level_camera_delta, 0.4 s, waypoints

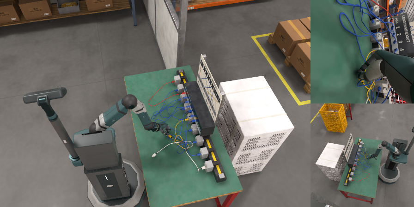R 63 1859 1094, 41 85 -31, 64 -3 77, 0, tips 14 38 125, 16 54 126, 6 43 74. Base. Camera 1874, -2 80 60, 100 2 0

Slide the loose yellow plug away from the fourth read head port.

R499503500500500501501t502510496i503487495m500500497 B500500500
